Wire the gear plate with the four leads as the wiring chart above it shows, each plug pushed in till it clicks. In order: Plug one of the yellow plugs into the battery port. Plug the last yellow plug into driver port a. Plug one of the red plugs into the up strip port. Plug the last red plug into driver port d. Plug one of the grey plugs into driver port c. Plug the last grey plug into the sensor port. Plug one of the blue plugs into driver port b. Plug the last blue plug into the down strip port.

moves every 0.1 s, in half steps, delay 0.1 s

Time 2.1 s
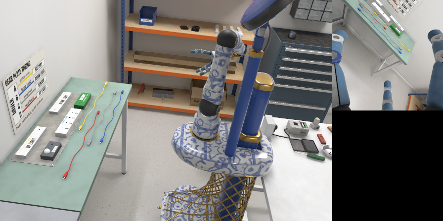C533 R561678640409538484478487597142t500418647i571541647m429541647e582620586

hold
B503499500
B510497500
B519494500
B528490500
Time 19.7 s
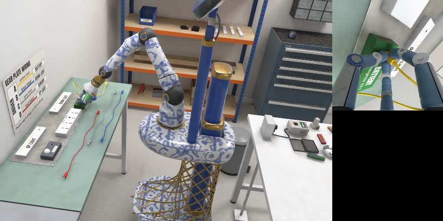C533 R393750638440580496421440510009t500491643i513505644m486505645e488643638

R514478500t500491502i506506502m495506501
R523466501t500492502m496504502
R529456503t500495502i502502502m500502502
R539448502
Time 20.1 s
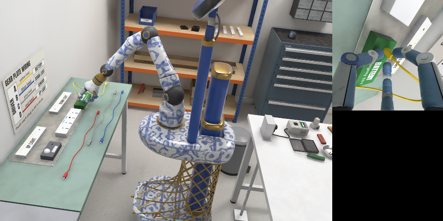C533 R397745638440580497421440510024t500482645i518510646m481510646e495638637

R543444504503498499500
R532458514513494499500
R518480527524488499500t500499500
R515490536534484499500
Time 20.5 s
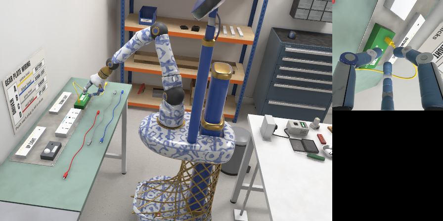C533 R405735641440580501420440504025t500480646i518510646m482510647e504632632

R517490543543480497500
R518488545548480493500
R518488548548480489500
R517490550548480486500
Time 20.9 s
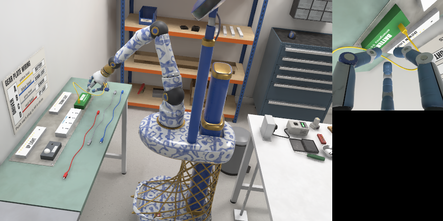C533 R408733649440579514420444478025t500479646i518510646m483510647e502628624

R516492552547480483500
R513494552546480478500
R512494554545480475500
R512498554543482471500
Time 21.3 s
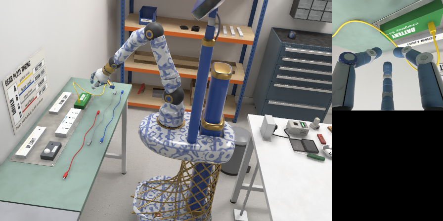C533 R412732661446578532421467449025t500479646i518510646m483510647e496627612

R511500553543482468500
R508504553540482464500
R506508552537482462500
R506512552532484459500
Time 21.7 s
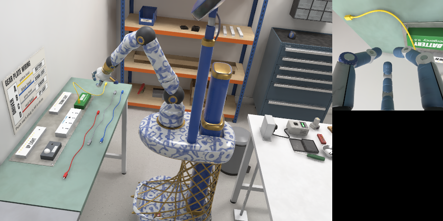C533 R415733674460577550428507431025t500479646i518510646m483510647e484632602

R505514551528484458500
R503516550524482456500
R501520549524482453500
R501522549519484453500
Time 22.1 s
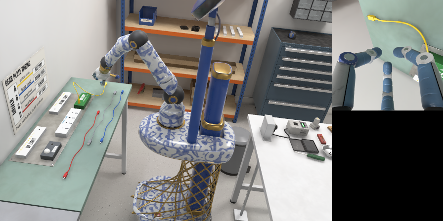C533 R416735684474576560443538427025t500479646i518510646m483510647e478636604

R501524546515484452500
R502524544509484453500
R498522542507484454500
R499518538505488460500
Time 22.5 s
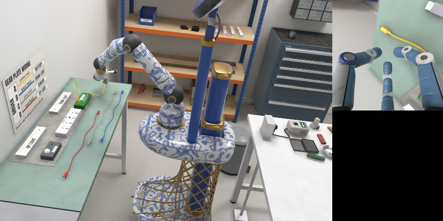C533 R417740694494574566471562427025t500479646i518510646m483510647e470644612

R501516532502490468500
R501508517499494483500
hold
hold
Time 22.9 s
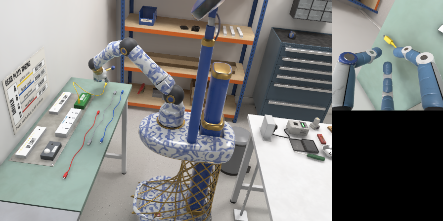C533 R417743701507574567492568427025t500479646i518510646m483510647e466651619

hold
R500500500
hold
R500504507
R501514520501498498500
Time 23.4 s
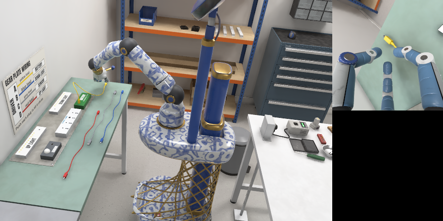C533 R417743701507573568492568427025t500479646i518510646m483510647e466651619

R503522531
R505524537500498500500
R506526538
R506530535
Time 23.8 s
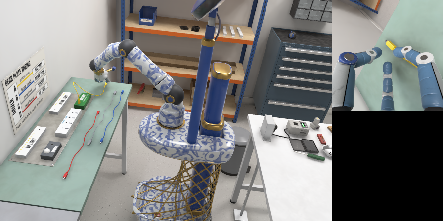C533 R418749709506573568494568427025t500479646i518510646m483510647e464656624

R503530528502498501500
R503530521
R502524511
R501520503
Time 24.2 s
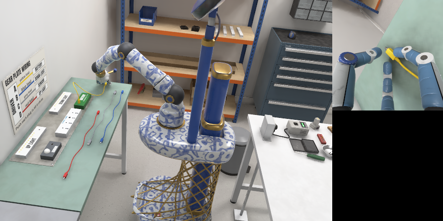C533 R418755714506573568494568427025t500479646i518510646m483510647e463660626

R500514500
R500510500
R500508500t500504500i496498500m504498500
R500508500
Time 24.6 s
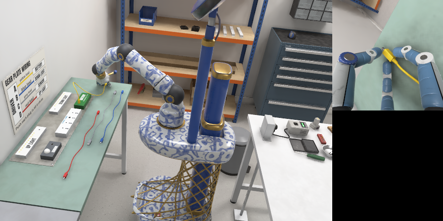C533 R418757714505573568494569427022t500480646i517508646m484508646e462663627

R502508501t500504501i496500501m504499501
Rt500504500i496500501m504500501
R500506500t500505500i496500501m504500501
Rt500506500i500503501m500503501
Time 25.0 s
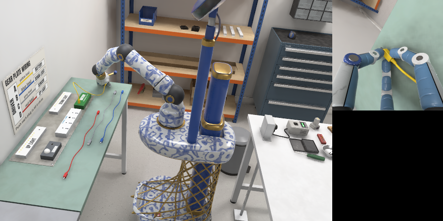C533 R418758713505573568494569427011t500486647i513504646m488504646e461663627

R501508503t500501500i498502500m502502500
Rt500504497i491499496m509499496
R502508501t500511493i483494491m517494490
R501508503t500517489i476490484m524490483
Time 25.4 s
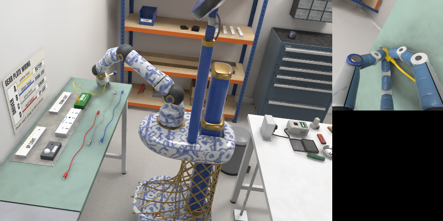C533 R418758714505573568494569428007t500489645i512503645m489502645e461663627

R502502501t500516491m524491485
R502490501t500515491i477491485m523491485
R500480500t500513493
R500470500t500510494m524491484
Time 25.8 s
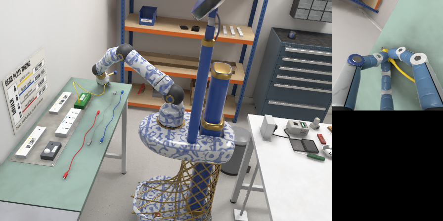C533 R418757714506573568494569427003t500494643i511502645m489502645e461663627

R500466500
R500466500
R500474500t500509495i476491484
R500486500
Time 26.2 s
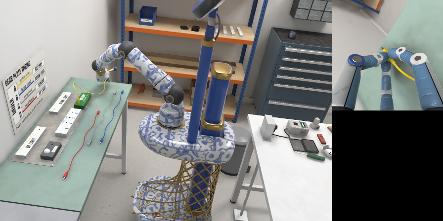C533 R418750714505573568494568427003t500494643i511502645m489502645e464658626

hold
hold
R499484480t500510494i474491482m527491481
R497468457499500502500t500511494i472491481m528490480
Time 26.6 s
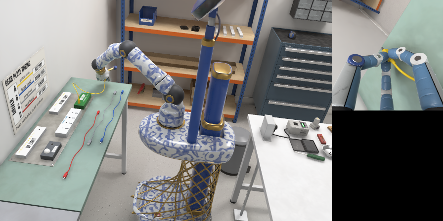C533 R418749713506573568494568427003t500494643i511502645m489502645e465658626

R494458441500504514500
R495458432500508529500i472490480
R493458413497510541500t500510494m529490479
R492460396493512546500
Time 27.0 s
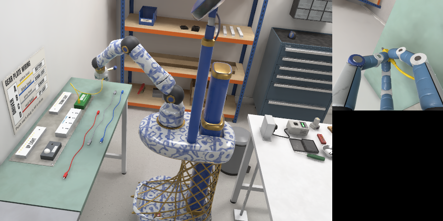C533 R417740700496573568481566428003t500494643i511503645m489502645e468648617

R492466389490514548500
R491474384484516549500i471491480
R489484382481516547500
R489490380477516545500
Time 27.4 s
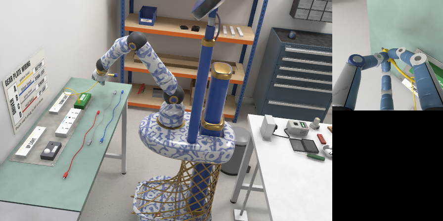C533 R415734675476574563452547426003t500494643i511503645m489502645e478636600

R490492378473514544500
R490492381470514542500t500509495m530491479
R491492379466516540500i471491479
R490494381464516536500m530491478
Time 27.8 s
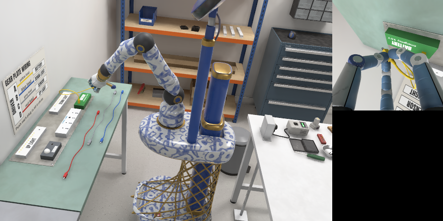C533 R412732645455575549432507427003t500494643i511503645m490503645e489630580

R489494380461516534500
R487494381458514530500t500508495i470491479
R488492384456514526500
R487492381453516524500
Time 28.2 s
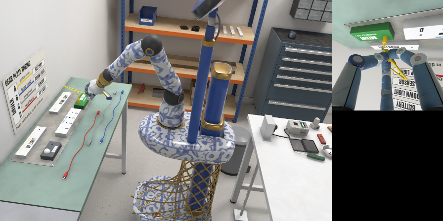C533 R409730618443575532427470439003t500494643i511503645m490503645e498627572

R484494379451516520500t500508496
R479494380451514516500
R468494385450514510500t500507496m531491478
R456496392450514507500i470491478
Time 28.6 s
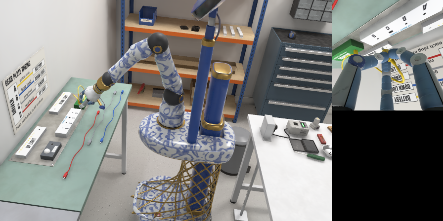C533 R405729595436576514426445461003t500494643i511503645m490503645e502626573

R444500418455512503500
R437504439460510500500t500507496m531492478
R438518459468508501500
R448540473481504500500
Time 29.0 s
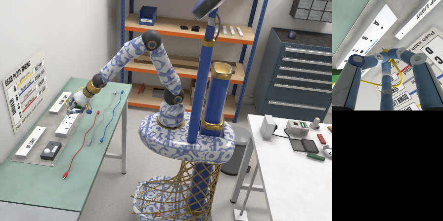C533 R392731577435576496424435490003t500494643i511503645m490503645e491628584

R467552485491500499500t500506497
R481550497
R491532503
R497512501
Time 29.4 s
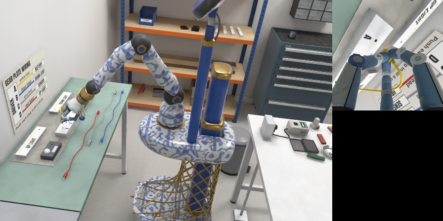C533 R387740574436577493424436492003t500494643i511503645m490503645e483633583

Rt500506497
hold
R499500502i467490475m533490474
R498508503502500501500t500507496i467490474m534490473
R498520503503502502500
